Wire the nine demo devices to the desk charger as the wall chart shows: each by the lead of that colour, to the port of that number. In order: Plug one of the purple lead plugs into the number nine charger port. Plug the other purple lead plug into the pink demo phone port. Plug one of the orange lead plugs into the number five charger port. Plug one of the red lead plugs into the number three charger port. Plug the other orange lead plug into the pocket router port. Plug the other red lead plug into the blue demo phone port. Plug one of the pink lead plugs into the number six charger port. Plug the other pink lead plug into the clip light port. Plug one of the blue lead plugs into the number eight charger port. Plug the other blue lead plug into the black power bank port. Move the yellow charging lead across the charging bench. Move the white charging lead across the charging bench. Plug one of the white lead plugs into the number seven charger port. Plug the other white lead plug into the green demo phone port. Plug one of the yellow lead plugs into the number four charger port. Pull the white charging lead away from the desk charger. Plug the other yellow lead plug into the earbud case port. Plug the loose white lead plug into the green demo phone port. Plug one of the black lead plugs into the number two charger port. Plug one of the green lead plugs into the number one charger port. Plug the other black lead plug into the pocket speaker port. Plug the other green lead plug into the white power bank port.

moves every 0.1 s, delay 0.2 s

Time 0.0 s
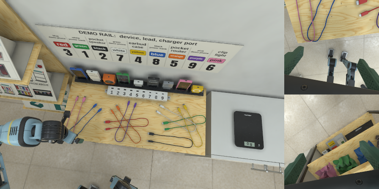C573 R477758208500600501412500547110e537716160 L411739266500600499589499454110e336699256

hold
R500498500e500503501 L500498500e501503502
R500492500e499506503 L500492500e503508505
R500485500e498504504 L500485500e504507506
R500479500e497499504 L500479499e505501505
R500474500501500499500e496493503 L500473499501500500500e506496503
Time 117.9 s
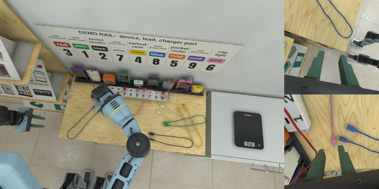C573 R431766323467594512482507402027e492707252 L368749284542591501501500400030e277675257

R496521500
R499512500
hold
hold
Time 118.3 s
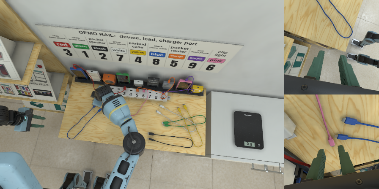C573 R428775323459591510474499403027e490713253 L368749284542591501501500400030e277675257

hold
R493502502500500500493
R485505504
R482509504501499501500e485503505
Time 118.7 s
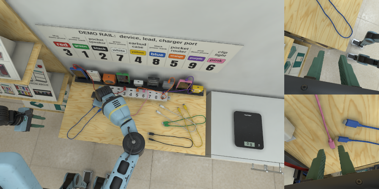C573 R428776323460591510474500403026e490713252 L368749284542591501501500400030e277675257

R484513503
R490514501
R496514500
R500509501
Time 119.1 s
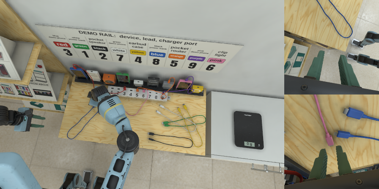C573 R421781325459590510476500403020e484715255 L368749284542591501501500400030e277674257

R500506500
R499503500
hold
hold
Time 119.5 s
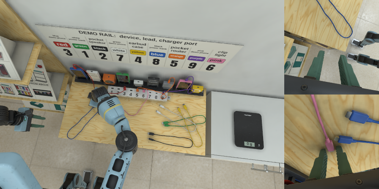C573 R420784325459590511475500403020e482717255 L368749284542591501501500400030e277675257

hold
R504502499
R508501497
R512501497
R513501497
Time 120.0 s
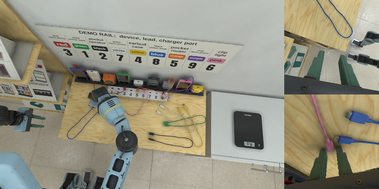C573 R421784325458590511475500403020e482717254 L368749284542591501501500400030e277675257

R509501498
hold
hold
hold
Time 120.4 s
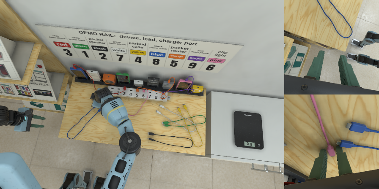C573 R425784324458590511476500403020e486717253 L368749284542591501501500400030e277675257

R501501500500500500480
hold
hold
hold
R500498499
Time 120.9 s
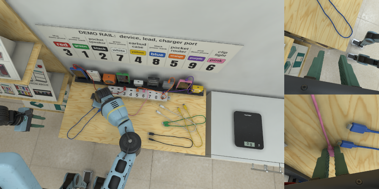C573 R425784324458590511476501403011e486717253 L368749284542591501501500400030e277675257

R500487500499499499500
R500474501501498498500
R501468501506492491500e504473505
R503469501511485483500e501467506
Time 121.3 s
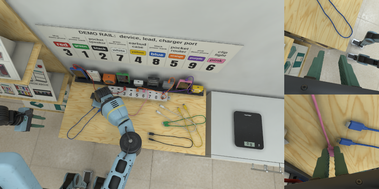C573 R425780324459591510476500403011e487716253 L368749284542591501501500400030e277675257

R507468502514482480500e499467506
R511470502514482479500e501469502
R519474502514482479500e506472499
R527480502513481480500e511476496
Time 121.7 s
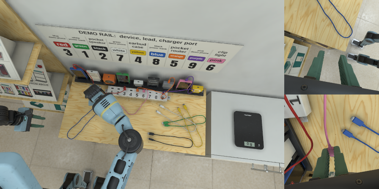C573 R428764325483596522505523403011e488700255 L368749284542591501501500400030e277674257

R532486502513482480500
R534491501514482480500
R535495501514482479500
R535495502514482479500
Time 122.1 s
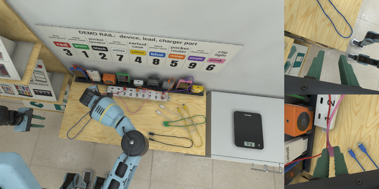C573 R441758325504592540540535415011e495691252 L368749284542591501501500400030e277675257

R534495502513482480500
R534495501513482480500e520491486
R534495501514482480500e520492485
R533494502514482480500
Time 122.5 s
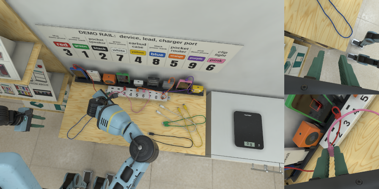C573 R455756326517580558569533435011e501689248 L368749284542591501501500400030e277675257

R532494502514482480500
R531494501514483480500
R527495500512484482500
R523495500510486485500e521513479
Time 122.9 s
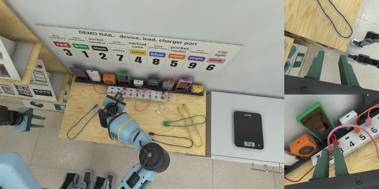C573 R470753326520559578591518463011e511686240 L368749284542591501501500400030e277675257

R517496501508490489500e517514482
R513498501506493492500e511508488
R506499500504496496500e505503494
hold
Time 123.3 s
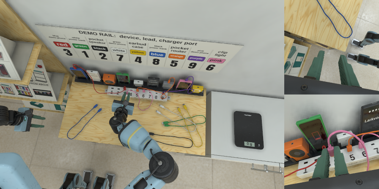C573 R479751326515543589599500484011e520691230 L368749284542591501501500400030e277675257

R500498501
hold
R500500500
hold
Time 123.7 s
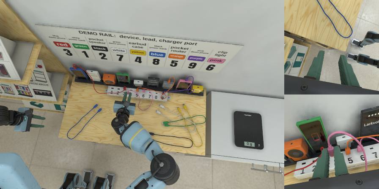C573 R480751326514541590599500484011e521691230 L368749284542591501501500400030e277674257

B500498500
B500496500
B500492500
B500489500
B500486501
